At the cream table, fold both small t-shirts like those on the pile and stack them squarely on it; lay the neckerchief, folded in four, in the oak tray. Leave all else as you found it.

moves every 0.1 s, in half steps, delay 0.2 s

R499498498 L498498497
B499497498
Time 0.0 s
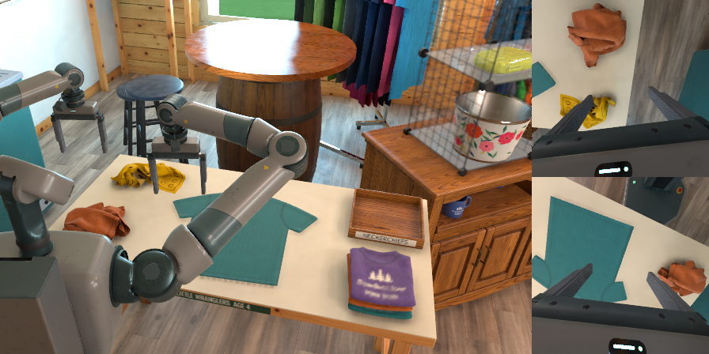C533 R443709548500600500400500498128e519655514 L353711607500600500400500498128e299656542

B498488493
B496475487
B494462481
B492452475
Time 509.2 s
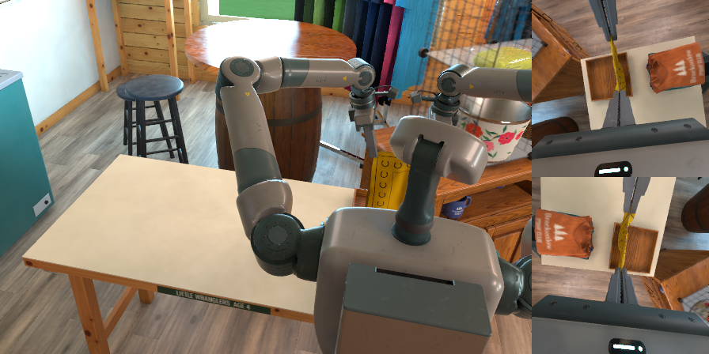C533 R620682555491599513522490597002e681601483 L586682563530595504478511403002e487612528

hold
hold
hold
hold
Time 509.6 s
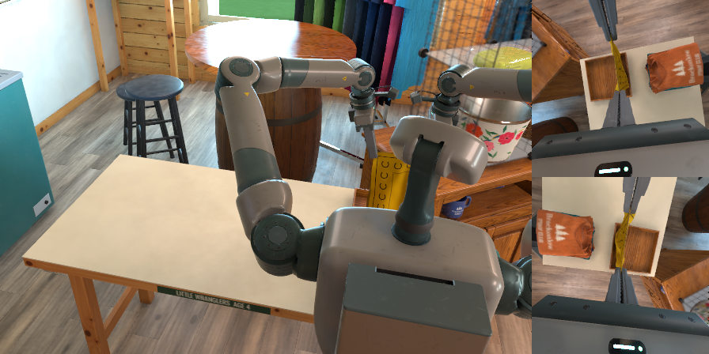C533 R620682555491599512522490597002e681601483 L586682562530595504478511403002e487612528

hold
hold
hold
hold
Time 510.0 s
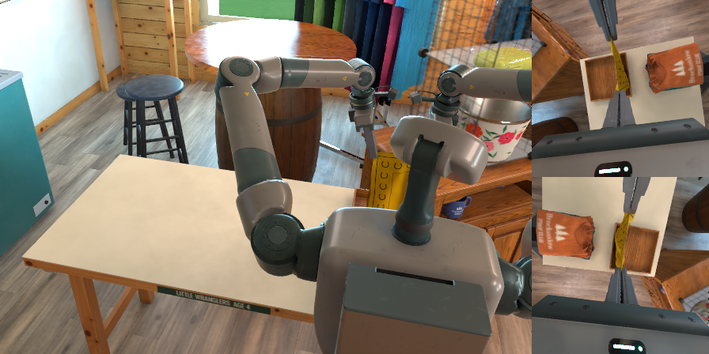C533 R620682555491599512522490597002e681601483 L586682562530595504478511403002e487612528

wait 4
R501498502502500499500 L500498503502500499500
R502498509503500498500 L502498509503500498500
R503498518506500498500 L505498519506500498500
R506498524509500498500 L505498526508500497500
R508498529509500498500 L508498529509500498500
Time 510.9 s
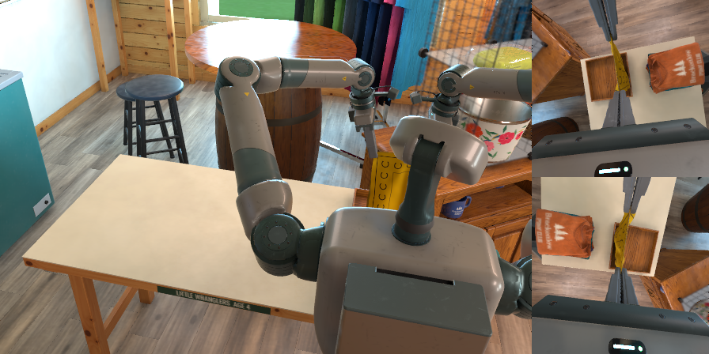C533 R620682555491599513522489597002e681601483 L586682563530595504478512403002e487613528

R508498529509500498500 L508498529509500498500e511502504
R508500529509500498500 L508498529509500498500e512500503
R508500529510500497500 L506500531509500498500
R508502529510500497500e489504509 L506502531510500497500
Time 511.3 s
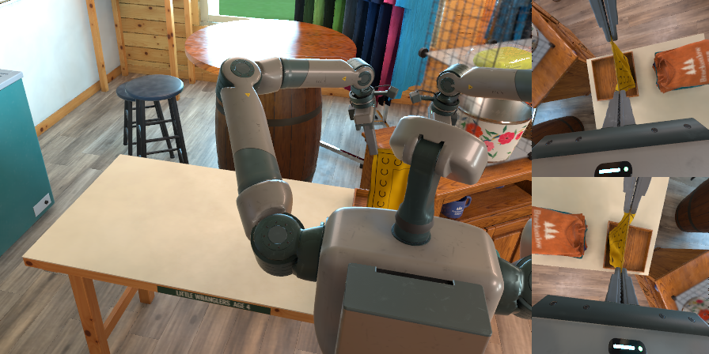C533 R621682560492598518522484596002e680602484 L587682568531595509478516404002e488613529

R508502529509500498500e489502509 L506504531510500497500
R507502525509500498500e492504509 L504502525509500498500
R505502519 L503502518
hold
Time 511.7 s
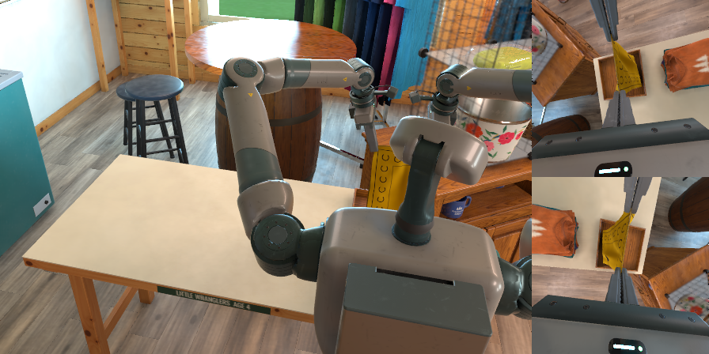C533 R622683566494597523521479595002e679602485 L589683574533593514478522405002e489614529

L502500503
R502498499 L500498500502500499500
hold
R500498497
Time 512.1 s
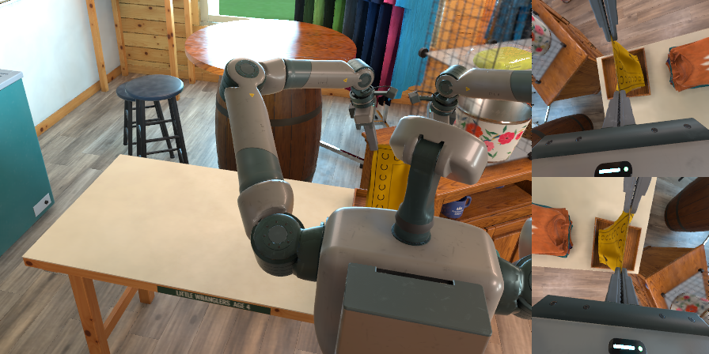C533 R623684569494597525521476595002e679602485 L589684577533593516478524405002e490614529

hold
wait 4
R499492496 L498492494
R499486493 L498486491
R499478488 L499478488
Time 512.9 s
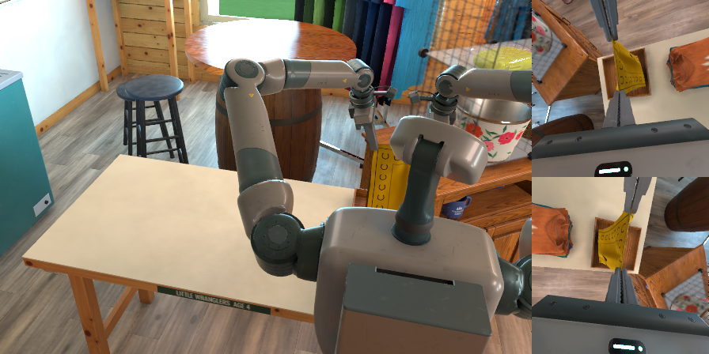C533 R623684569494597525521476595002e679602485 L589684577533593516478524405002e490614529

R498474484503500500500 L496474485
R497472482 L497472482
R497474482 L495474481501498502500
R495476481 L494476479
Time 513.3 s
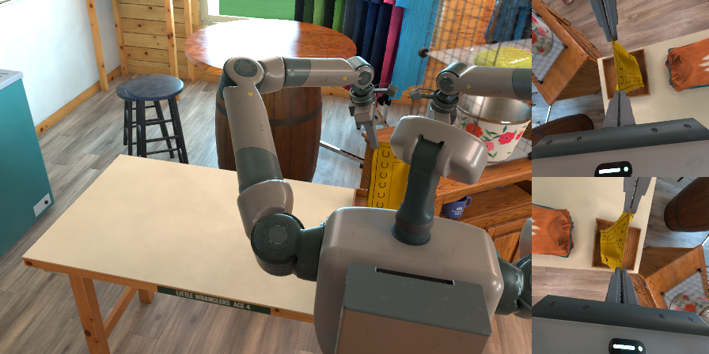C533 R623681568494596526521476595002e679601484 L589681575534593516478524405002e489613529

R496480478 L494478479
R496482475 L494482476
R495484474 L495484474
R494484472 L494484472
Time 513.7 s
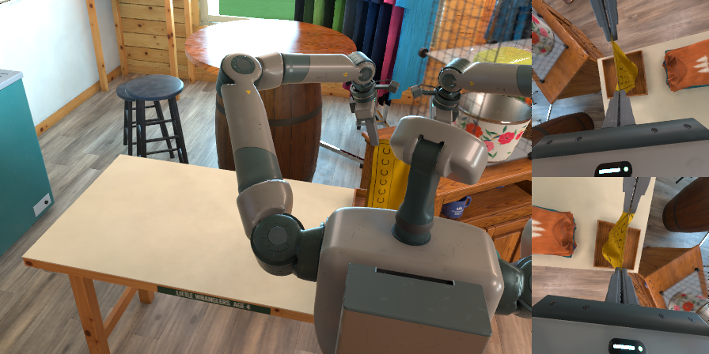C533 R622677565494596527521475594002e680598481 L588677572533593517479525405002e488610527

R494486469500502500500 L494486469
R495488474 L495488474
R496492478 L496494478
R497494487 L497496487
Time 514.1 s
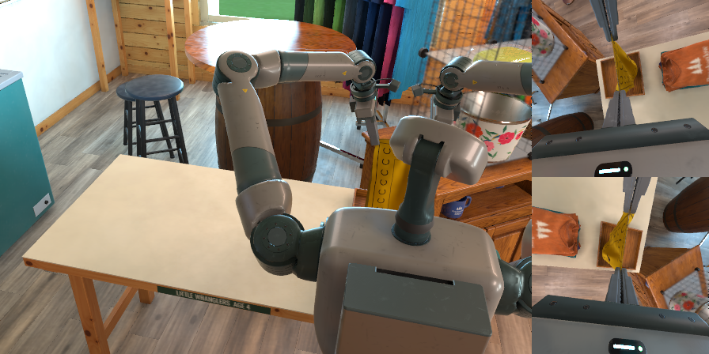C533 R621674560494596527522475594002e681596479 L587674568533593517479525405002e486608525

hold
hold
hold
hold
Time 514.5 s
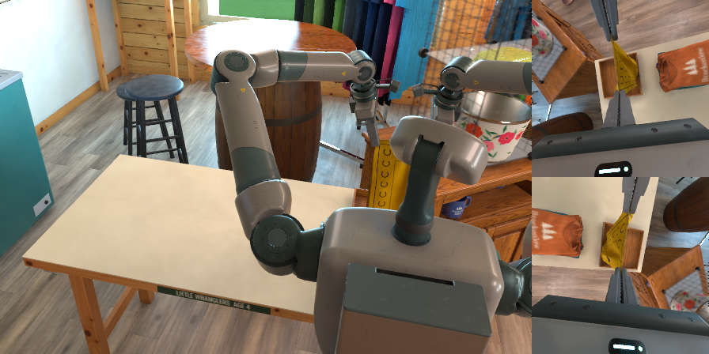C533 R620674558494596527522475594002e681595477 L587674565533593517479525405002e485607524

hold
hold
hold
hold
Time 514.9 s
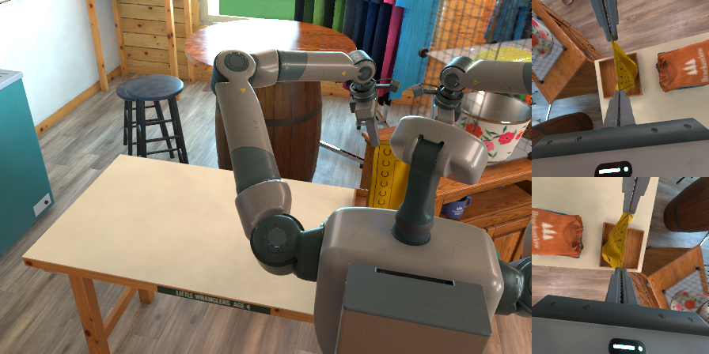C533 R620674558494596527522475594002e681595477 L587674565533593517479525405002e485607524

hold
hold
hold
R499486496498500501500 L498486497497500500500
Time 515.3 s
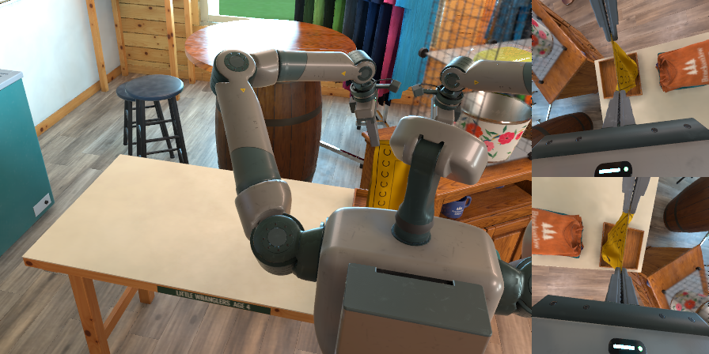C533 R620674558494596527522475594002e681595477 L587674565533593517479525405002e485607524

R499474496496498501500 L499472496496500501500
R499458493493498501500e488494501 L497458492493502501500e512488496
R499454488491500502500e486492501 L499452488491502502500e515484496
R497460482490500503500 L497460482490500503500
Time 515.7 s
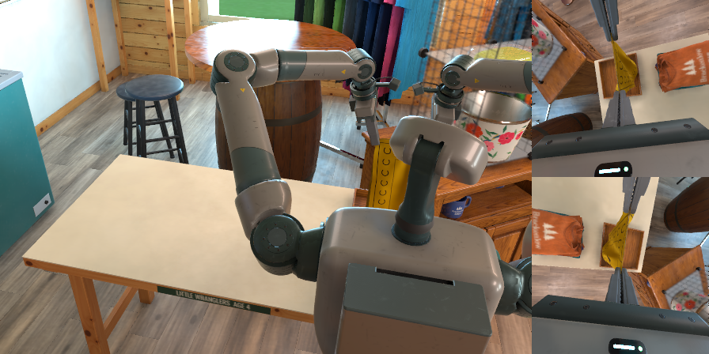C533 R620672558494596526522476595002e681595477 L587672565533593516479523405002e485607524

R496474475490500503500 L494474476490500503500
R492488461491500502500 L491488462492500503500
R491496449491500502500 L489496450492500503500
R489498443493500501500 L487496444494500502500
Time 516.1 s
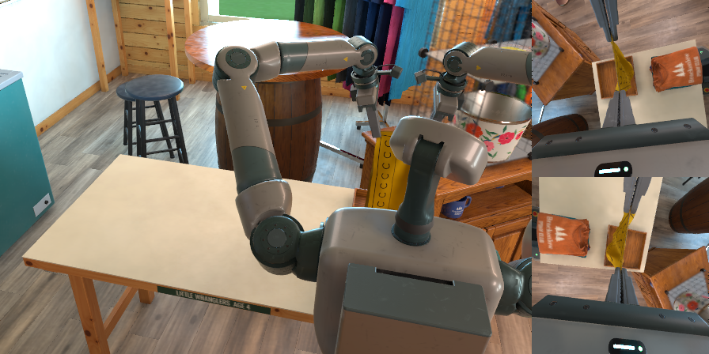C533 R620665555492598520522482596002e680593477 L586665563532594510478518404002e486604523

R490498447493500501500 L488498449493500501500
R492506463 L491506462
R496516478496500501500 L493516478496500501500
R497528487e503508508 L497528487
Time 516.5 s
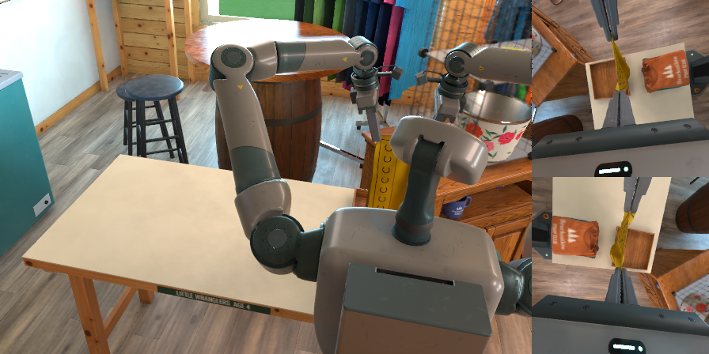C533 R618665547492598516522486597002e682592474 L584665554531595507478514403002e484603521

R500536490e502510509 L498536491497500502500
R500538490498500501500e503512510 L497538490
R498534491 L498534491
R500524497 L499524498
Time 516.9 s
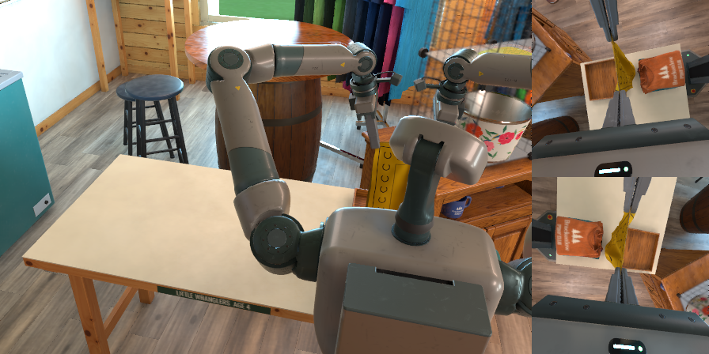C533 R617669544492599514522488597002e682592474 L584669552530595504478512403002e482604522

R502516506 L501518507
R507510522 L504510522502500499500
R508506537502500499500 L508506537
R512504549 L511504550e524512514
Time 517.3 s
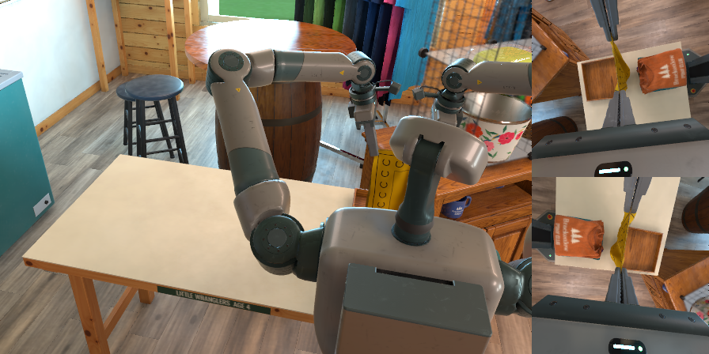C533 R617674544491599513522489597002e683594475 L583674551530595504478511403002e482607523

R513502556504500499500 L513504556504500499500
R514504557504500499500 L514504557
R514504555504500499500 L513504556
R512506551504500499500e482518526 L512506551504500499500
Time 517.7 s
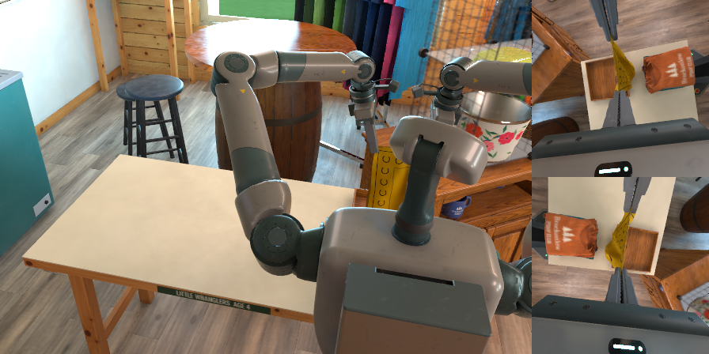C533 R619676552491599514522488597002e681597479 L585676559530595504478512403002e485609525

R512508549504500499500 L510508548504500499500
R511512547506500498500 L510512545504500499500
R510512543 L509510544504500499500
R508510529 L508508529
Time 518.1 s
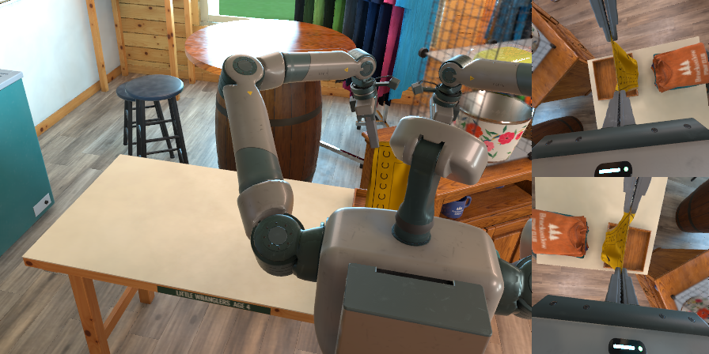C533 R621677562492598516522486597002e679600483 L588677569531595506477514404002e490612528

hold
hold
hold
hold
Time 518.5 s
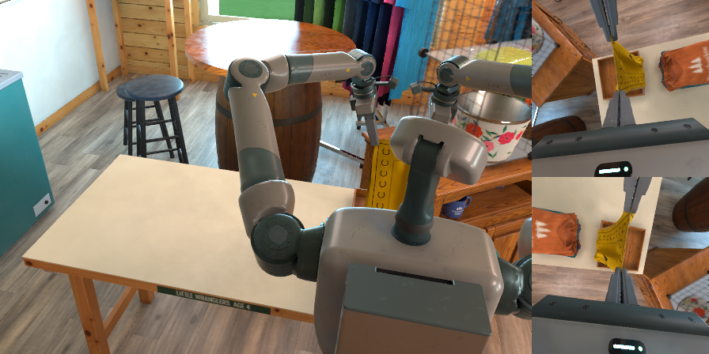C533 R623679568492598518522485596002e677603487 L589679576531595508477515404002e493614530

hold
hold
R504506512 L503506513
R508512527503500500500 L506514528503500500500
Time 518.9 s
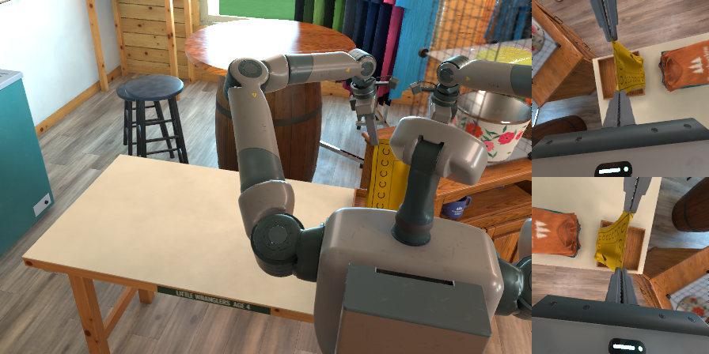C533 R623679568492598518522484596002e677603486 L589679575531595508478516404002e492614530

R508520537 L508520537504500499500
R509526538504500499500 L509526538e523518513
R509530534506500498500 L509530534504500499500
R508534529 L508534529504500499500
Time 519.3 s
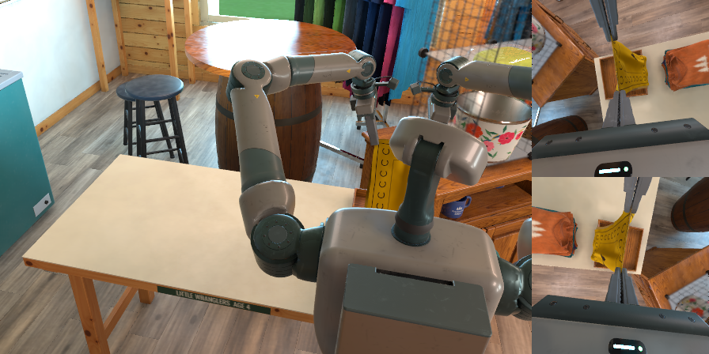C533 R624681572492598518522484596002e677605489 L590681579531595509477516404002e494616531

R506540528504500499500 L506540528506498498500
R506544528504500499500 L506546528
R506550528504500499500 L506548528506500498500
R505548526506500498500e492530522 L506550528
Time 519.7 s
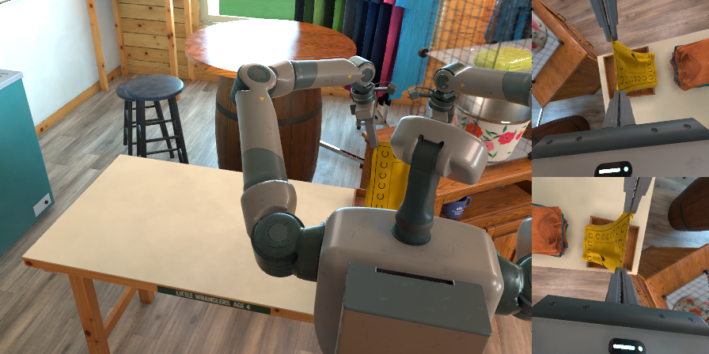C533 R625687578493598521522481596002e676609492 L591687585532594511478519404002e497619533

R506548528506500498500e490532523 L506546528506500498500
R506544528507500499500e490528520 L505546526504500499500
R508546529 L506546528507500499500
R508544529507500499500 L508546529
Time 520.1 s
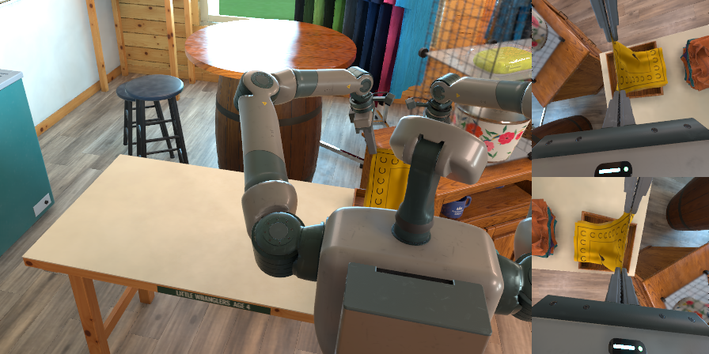C533 R626696583494597523521478595002e674614496 L593696591533594513478521405002e499624536

R508546529 L507546532507500499500
R508546529506500498500 L507544532506500498500
R509542531506500498500 L506542531506500498500
R508540529506500498500 L508540529506500498500
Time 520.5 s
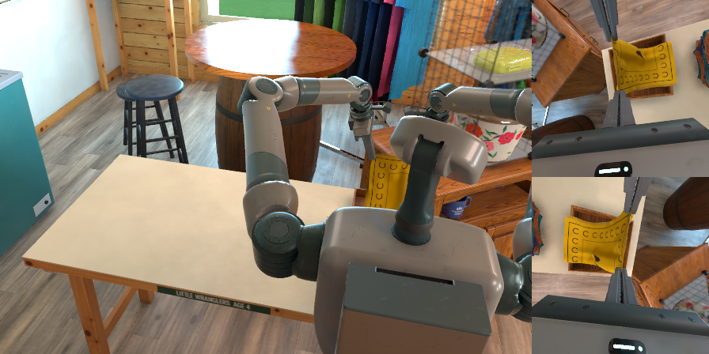C533 R627705589494596526521475595002e673619499 L594705596533593516478524406002e502630538

R508536529507500499500 L508538529507500499500
R508534529507500499500 L508534529507498499500
R508530529507500499500 L506530528507498499500
R506528528506500498500 L506526528508500497500
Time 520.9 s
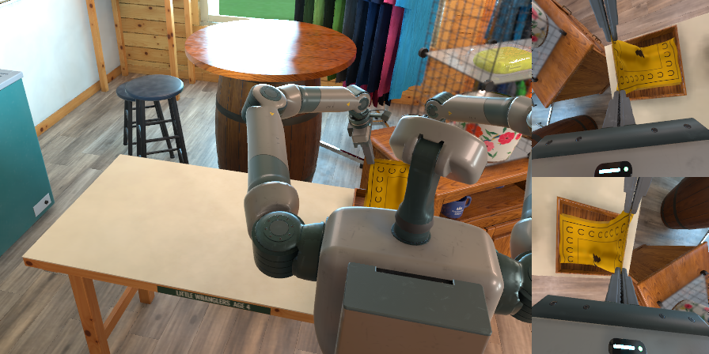C533 R629712594495596529521473594002e672625502 L595712602534592519478528406002e504635540

R506524528508500497500 L505524526506500498500
R505522526 L505522526506500498500
R506516521506500498500 L504516522506500498500
R505510514 L505512516
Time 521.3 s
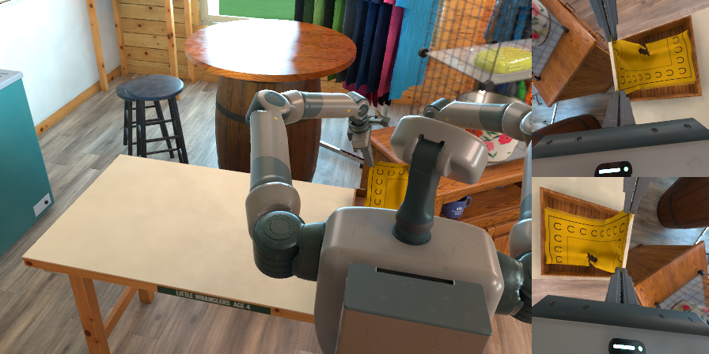C533 R630718600496594533521469593002e670630504 L596718608535591523479531407002e506640541

R503504508504500499500 L503504508504500499500
hold
L499498498
hold
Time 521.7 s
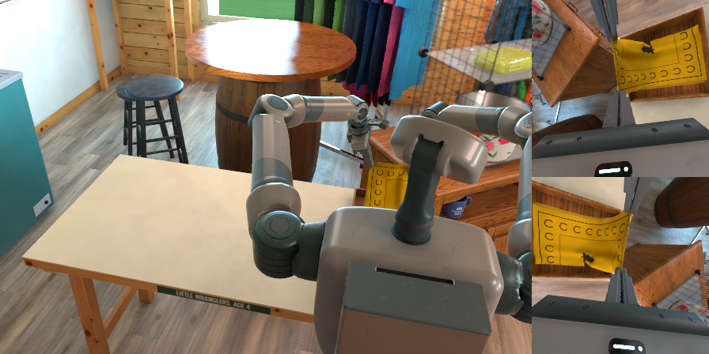C533 R631721604497594535521466592002e669632506 L597721611535590525479534408002e508643541

hold
hold
hold
R500496500 L500494500
R500494503503500500500 L500492503
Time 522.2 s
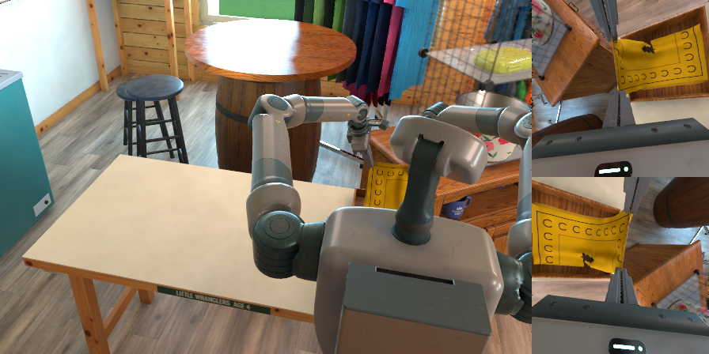C533 R631721604497593535521466592002e669632506 L597721612535590525479534408002e508643541

R502492509 L502490509503500500500
R503490510504500499500 L503490510504500499500
R505488514504500499500 L504490512
R504488512504500499500 L503488513506500498500
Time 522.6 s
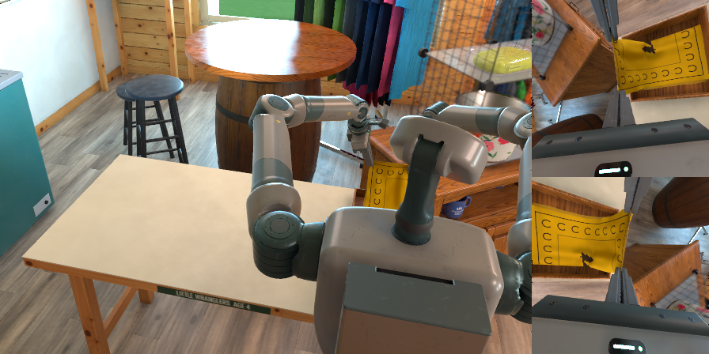C533 R631720605496593536521465591002e669633506 L597720613535590526479535409002e509643541

R504486515504500499500 L504488515
R504488515506500498500 L504488515507498499500
R504488515507500499500 L504488515
R504488512 L503488513506500501500
